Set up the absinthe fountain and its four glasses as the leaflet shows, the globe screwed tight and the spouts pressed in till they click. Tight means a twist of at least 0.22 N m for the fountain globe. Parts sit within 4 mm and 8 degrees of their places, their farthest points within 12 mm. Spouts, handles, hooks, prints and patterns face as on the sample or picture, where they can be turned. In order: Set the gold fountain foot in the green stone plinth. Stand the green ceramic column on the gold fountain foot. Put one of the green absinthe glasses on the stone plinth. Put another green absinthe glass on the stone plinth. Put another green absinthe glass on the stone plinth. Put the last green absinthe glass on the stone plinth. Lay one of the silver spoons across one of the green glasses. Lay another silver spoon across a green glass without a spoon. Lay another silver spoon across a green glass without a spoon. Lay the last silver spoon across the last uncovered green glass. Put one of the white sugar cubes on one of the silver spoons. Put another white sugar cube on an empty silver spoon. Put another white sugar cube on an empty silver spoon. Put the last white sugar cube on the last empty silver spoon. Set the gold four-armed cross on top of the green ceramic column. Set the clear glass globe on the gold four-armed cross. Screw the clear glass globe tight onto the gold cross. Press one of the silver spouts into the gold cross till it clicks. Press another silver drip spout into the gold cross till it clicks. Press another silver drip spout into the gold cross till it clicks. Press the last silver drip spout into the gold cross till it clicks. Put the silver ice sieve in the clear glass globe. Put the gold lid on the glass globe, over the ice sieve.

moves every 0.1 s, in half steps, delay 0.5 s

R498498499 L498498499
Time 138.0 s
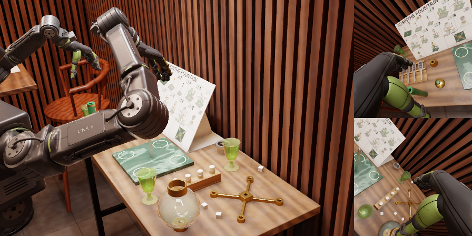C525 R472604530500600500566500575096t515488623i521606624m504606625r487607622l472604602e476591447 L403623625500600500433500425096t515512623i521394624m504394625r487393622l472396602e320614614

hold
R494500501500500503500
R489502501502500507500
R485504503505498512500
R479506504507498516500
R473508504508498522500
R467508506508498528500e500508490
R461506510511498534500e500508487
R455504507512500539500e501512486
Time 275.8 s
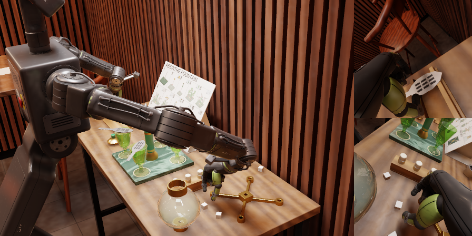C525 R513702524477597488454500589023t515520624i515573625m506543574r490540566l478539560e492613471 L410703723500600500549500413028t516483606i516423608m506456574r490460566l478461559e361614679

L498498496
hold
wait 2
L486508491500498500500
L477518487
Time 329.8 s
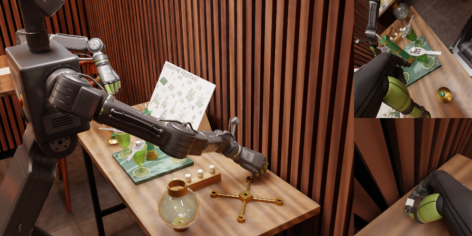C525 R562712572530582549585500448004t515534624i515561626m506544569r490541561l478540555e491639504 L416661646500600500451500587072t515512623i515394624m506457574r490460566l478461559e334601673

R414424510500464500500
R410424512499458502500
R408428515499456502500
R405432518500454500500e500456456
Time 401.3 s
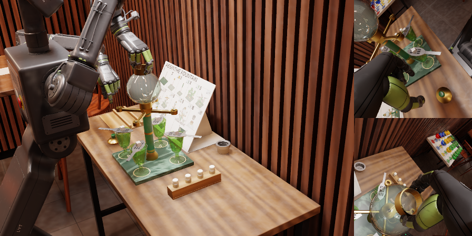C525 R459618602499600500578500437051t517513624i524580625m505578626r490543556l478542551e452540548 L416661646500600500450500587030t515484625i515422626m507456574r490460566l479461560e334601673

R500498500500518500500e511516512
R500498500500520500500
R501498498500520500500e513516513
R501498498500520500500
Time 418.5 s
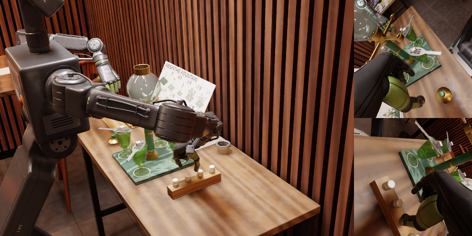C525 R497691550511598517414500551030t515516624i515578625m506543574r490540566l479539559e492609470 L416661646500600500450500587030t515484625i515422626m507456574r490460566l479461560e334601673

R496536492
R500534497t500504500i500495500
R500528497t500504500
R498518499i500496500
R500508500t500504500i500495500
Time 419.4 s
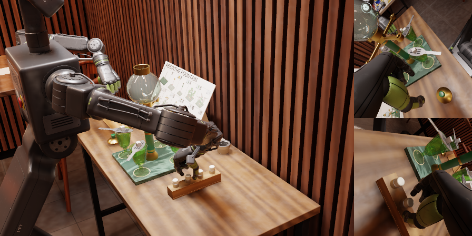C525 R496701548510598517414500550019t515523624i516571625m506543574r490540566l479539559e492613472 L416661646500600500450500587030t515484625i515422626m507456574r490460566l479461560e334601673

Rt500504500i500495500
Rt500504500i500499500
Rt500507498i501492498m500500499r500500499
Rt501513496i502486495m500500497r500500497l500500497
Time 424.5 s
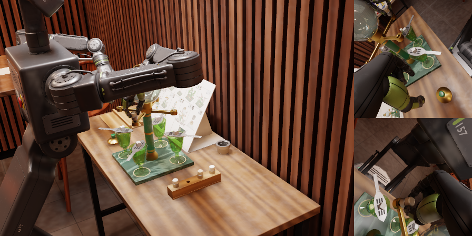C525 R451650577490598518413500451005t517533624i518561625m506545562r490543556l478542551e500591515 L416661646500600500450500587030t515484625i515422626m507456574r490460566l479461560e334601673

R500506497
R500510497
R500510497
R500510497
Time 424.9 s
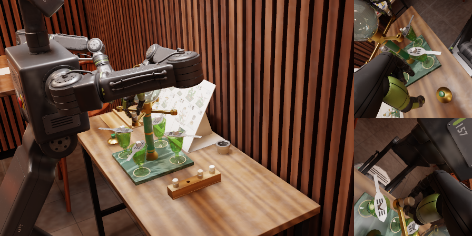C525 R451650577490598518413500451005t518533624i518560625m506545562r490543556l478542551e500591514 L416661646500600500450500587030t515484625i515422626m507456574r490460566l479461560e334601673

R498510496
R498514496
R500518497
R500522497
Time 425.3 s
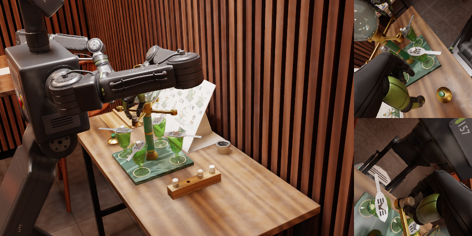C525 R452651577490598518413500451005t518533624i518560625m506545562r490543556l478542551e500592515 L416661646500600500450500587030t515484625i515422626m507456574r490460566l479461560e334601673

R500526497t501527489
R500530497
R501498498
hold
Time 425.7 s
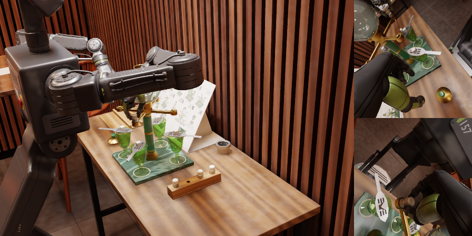C525 R451652577490598519413500451005t518532624i518560625m506545562r490543556l478542551e500592515 L416661646500600500450500587030t515484625i515422626m507456574r490460566l479461560e334601673

hold
Rt503525490i503473488
R499500494
hold
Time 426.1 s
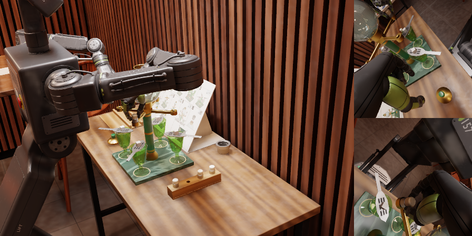C525 R451652577490598518413500451006t515532624i518560625m506545562r490543556l478542551e500593515 L416661646500600500450500587030t515484625i515422626m507456574r490460566l479461560e334601673

R500498497
R498492496
R498488496
hold
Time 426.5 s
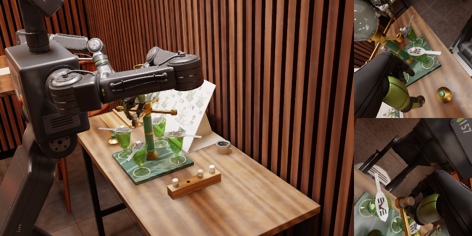C525 R452652577490598518413500451004t514533624i516559625m506545562r490543556l478542551e500593515 L416661646500600500450500587030t515484625i515422626m507456574r490460566l479461560e334601673

hold
R498498496
hold
hold
hold
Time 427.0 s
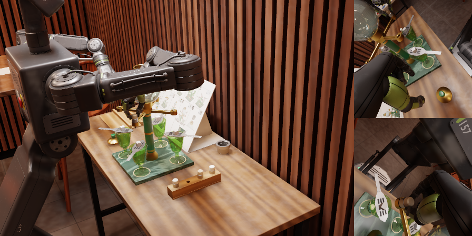C525 R451652577490598518413500451004t515533624i516558625m506545562r490543556l478542551e500593515 L416661646500600500450500587030t515484625i515422626m507456574r490460566l479461560e334601673

R500498497
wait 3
R501494496t503524490i504478490
R501488496500502500500t501511497i502490497
Rt500499500i499500500
R502486494t501496500i498502500
R501470493t502494500i499504499
R502462491500504500500t502487500i499513500m500500502r500499502l500499501
R519494474500520500500t502484500i500519500m500499507r500498506l500499503
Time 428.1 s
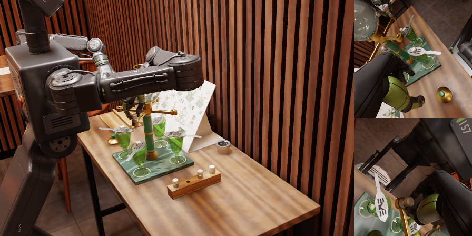C525 R451652577489598518413500451004t514533624i517558625m506545562r490543556l478542551e500593515 L416661646500600500450500587030t515484625i515422626m507456574r490460566l479461560e334601673

R536534452500538500500t501488501i500515501m500499505r500498504l500499503e503512414
R541554443502550501500i500507500m500500506r500497504l501498506
R541554446502556501500m500500506r500498504
R539552452500558500500l500500503
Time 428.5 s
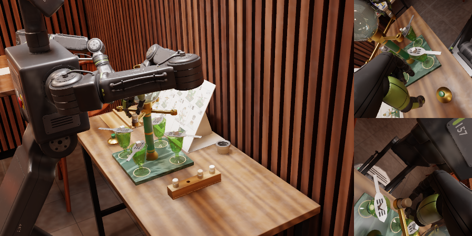C525 R452647576490598518413500452010t514529624i515562625m506545562r490543556l478542551e500591513 L416661646500600500450500587030t515484625i515422626m507456574r490460566l479461560e334601673

R537548458500560500500t500501500l500500502
R534546461501558498500m500500502r500500502l500500502e471514412
R534544461501558498500e467512417
R535544464500558500500r500501501e464514424
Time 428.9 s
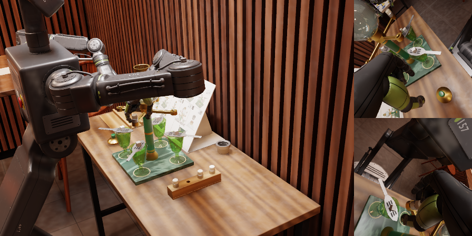C525 R459655567495598520402499479032t515515625i515578625m506544569r490540561l478540556e500595492 L416661646500600500450500587030t515484625i515422626m507456574r490460566l479461560e334601673

R536548465500558500500r500501501e465514435
R539552465500558500500
R541552466503558500500
R541558466501556498500
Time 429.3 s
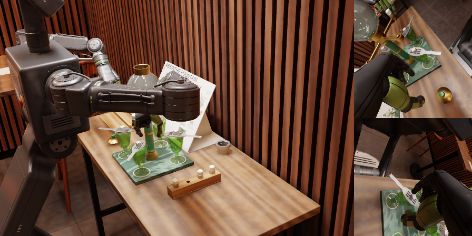C525 R469667557506598520404500529031t515515625i515578625m506544574r490539565l478539559e494599472 L416661646500600500450500587030t515484625i515422626m507456574r490460566l479461560e334601673

R539560468500552500500
R532554474500540500500
R522546482500526500500
R512526492501514498500
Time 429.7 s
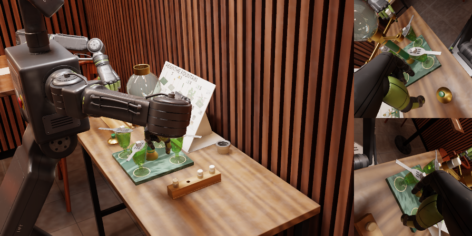C525 R476677551513598516422500563031t515515625i515578625m506544574r490540566l478539560e486603459 L416661646500600500450500587030t515484625i515422626m507456574r490460566l479461560e334601673

R504508495
hold
hold
hold
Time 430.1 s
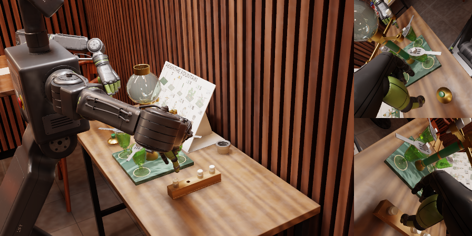C525 R484689544517598511448500585031t515515625i515578625m506544574r490540566l478539560e482606455 L416661646500600500450500587030t515484625i515422626m507456574r490460566l479461560e334601673

hold
hold
R499498502
hold
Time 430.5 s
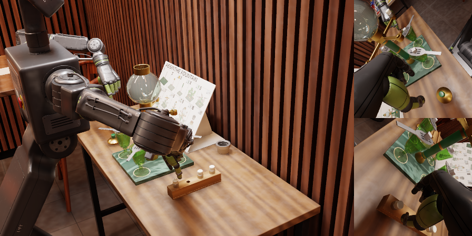C525 R485691543518598510451500587031t515515625i515578625m506544574r490540566l478539560e482606454 L416661646500600500450500587030t515484625i515422626m507456574r490460566l479461560e334601673

R499498502
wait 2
R499514494t500505500i500495500
R500530490
R501536493t500505500i500495500e510506513
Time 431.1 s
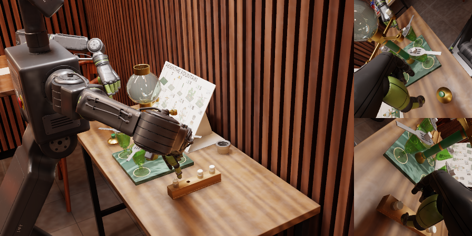C525 R485691544518598510451500587031t515515625i515578625m506544574r490540566l478539560e482606455 L416661646500600500450500587030t515484625i515422626m507456574r490460566l479461560e334601673

R500534497t500505500i500495500
R501528498t500504500
R498520499t500505500i500495500
R498508499t500505500i500495500
Rt500505500i500495500
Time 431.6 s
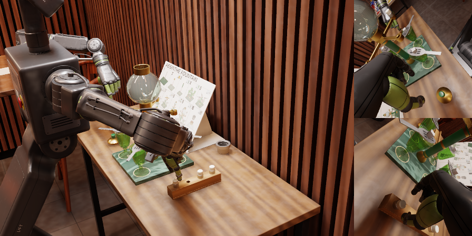C525 R485696543518598510451500587025t515519625i515574625m506544574r490540566l478539560e483608456 L416661646500600500450500587030t515484625i515422626m507456574r490460566l479461560e334601673

Rt500505500i500495500
Rt499505500i500495500
Rt499505500i500495500
Rt500505500i501495500
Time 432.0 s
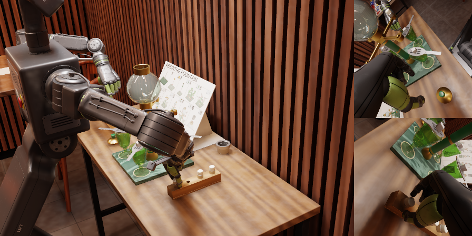C525 R485701543518598510451500587017t515524625i515569625m506544574r490540566l478539560e484609458 L416661646500600500450500587030t515484625i515422626m507456574r490460566l479461560e334601673

Rt501505498i501495498
Rt502514495i502486495m500500497r500500498l501500498
Rt503523491i504478491r500500497
Rt503525490i504477490m500500497l501500497
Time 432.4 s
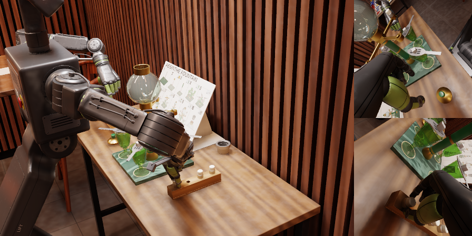C525 R485701542518598510451500587009t515530625i515564626m506544574r490540566l478539560e484609458 L416661646500600500450500587030t515484625i515422626m507456574r490460566l479461560e334601673

R498496499t503525490i504476490m500500497r500500497
R498478499t503526490i503475489m500500497r500500497l501500497
R499454502m500500497
R498424506i505475489m500500497r500500497l500500498
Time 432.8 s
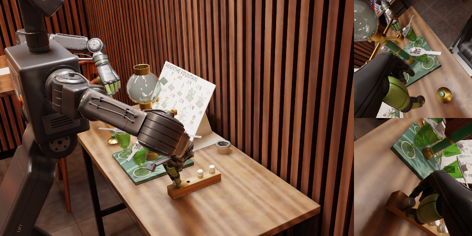C525 R485701542518598510451500587006t515532624i516561625m506544573r490540565l479539559e484609458 L416661646500600500450500587030t515484625i515422626m507456574r490460566l479461560e334601673

R496400512t503526489m500500497l500500498
R494386526
R491382536m500500497r500501497l500501498
R485382544e515464517 Le498500499
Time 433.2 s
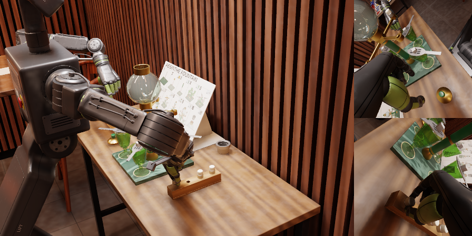C525 R486698542518598510451500587004t515533624i516561625m506544569r490540561l479539556e483607456 L416661646500600500450500587030t515484625i515422626m507456574r490460566l479461560e334601673

R479384548499498502500
R472386550m500501498r499501499l500501499
R465388549
R457390550
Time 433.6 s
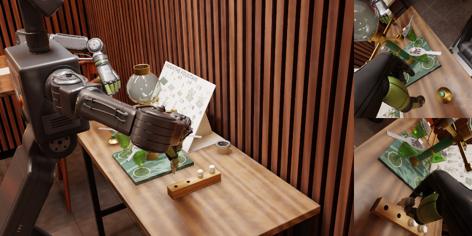C525 R485674548519598511451500587004t515534624i515561625m507544566r490540559l479540553e481602453 L416661646500600500450500587030t515484625i515422626m507456574r490460566l479461560e334601673

R450396549r500502499l500501499e524438553
R440400552500500500500
R431406552
R423416553
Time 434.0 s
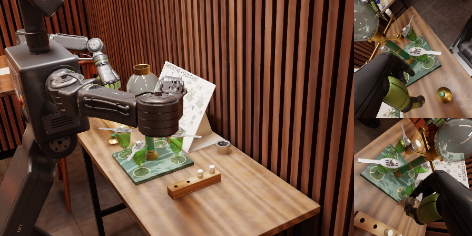C525 R480652558518598510450500587004t515534624i515561625m507545564r490541557l479541552e486593460 L416661646500600500450500587030t515484625i515422626m507456574r490460566l479461560e334601673

R417424554
R411438559e494418596
R407458566500500500500e485416607
R410488576e479428620
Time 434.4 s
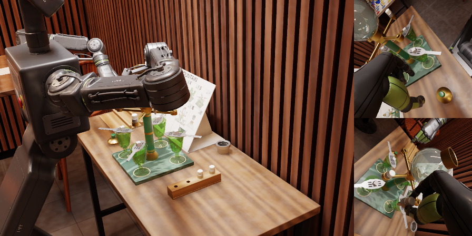C525 R469630569518598510451500587004t515534624i515561625m507545563r490543556l478542551e491579473 L416661646500600500450500587030t515484625i515422626m507456574r490460566l479461560e334601673

R417518582
R439552582
R464578576
R483594561502502501500
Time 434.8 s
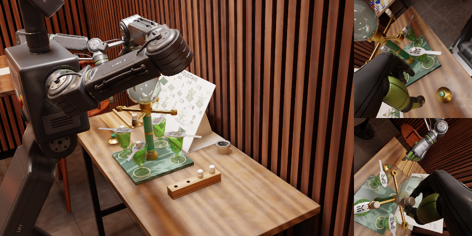C525 R451615582518598510450500587004t515534624i515561625m507545563r490543556l478542551e490562494 L416661646500600500450500587030t515484625i515422626m507456574r490460566l479461560e334601673

R493600546
R497586529e503542562
R500562516
R502532504
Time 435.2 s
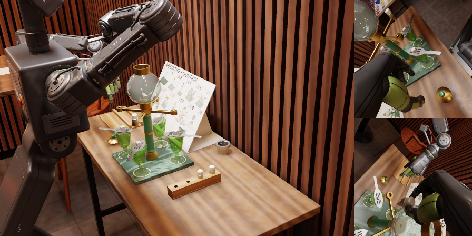C525 R435621601518598510450501587004t515534624i515561625m507545563r490543556l478542551e486556521 L416661646500600500450500587030t515484625i515422626m507456574r490460566l479461560e334601673

R500512497
hold
hold
hold
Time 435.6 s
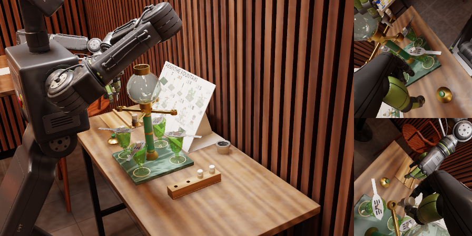C525 R433640610518598510451500587004t515534624i515561625m507545563r490543556l478542551e486564535 L416661646500600500450500587030t515484625i515422626m507456574r490460566l479461560e334601673

hold
hold
R501498496
hold
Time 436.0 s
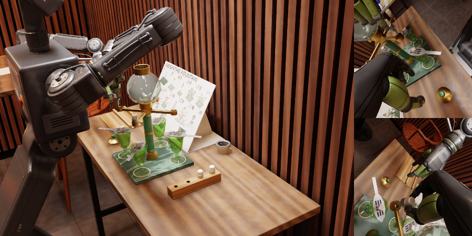C525 R433643611518598510451500587004t515534624i515561625m507545563r490543556l478542551e487565535 L416661646500600500450500587030t515484625i515422626m507456574r490460566l479461560e334601673

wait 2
R504510501
R507522504
R506526502
R503522500
R500512497
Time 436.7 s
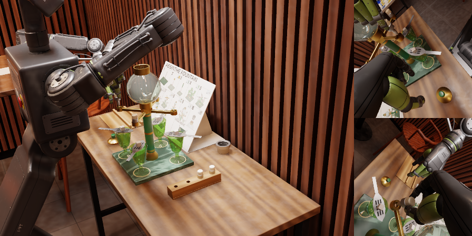C525 R434643610518598510451500587004t515534624i515561625m507545563r490543556l478542551e487565535 L416661646500600500450500587030t515484625i515422626m507456574r490460566l479461560e334601673

hold
hold
hold
R500500497
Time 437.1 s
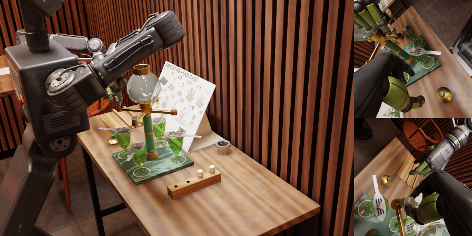C525 R435648611518598510451500587004t515534624i515561625m507545563r490543556l478542551e488570537 L416661646500600500450500587030t515484625i515422626m507456574r490460566l479461560e334601673

R500504497
R500508497
R500510497
R500510497
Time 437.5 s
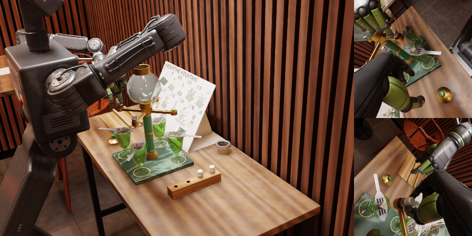C525 R435649611518598510451500587004t515534624i515561625m507545563r490543556l478542551e488570537 L416661646500600500450500587030t515484625i515422626m507456574r490460566l479461560e334601673

R500510497
R500514497
R500518497
R500522497
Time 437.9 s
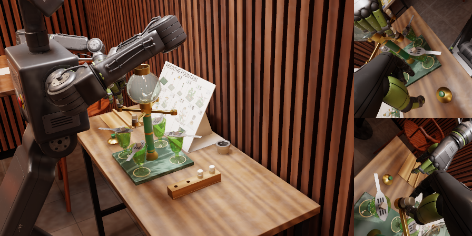C525 R435651611518598510451500587004t516534624i516561625m507545563r490543556l478542551e489572537 L416661646500600500450500587030t515484625i515422626m507456574r490460566l479461560e334601673

R501526496
R501530496
R501532496
R501498498500500500500
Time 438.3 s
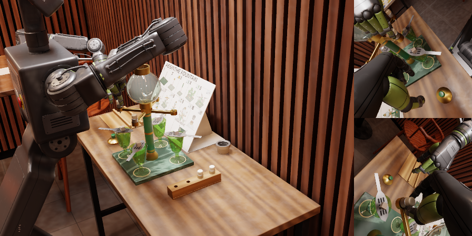C525 R435651611518598511451499587005t515533624i516560625m507545563r490543556l478542551e489573538 L416661646500600500451500587030t515484625i515422626m507456574r490460566l479461560e334601673

R501496496497500500500
hold
hold
R489500488
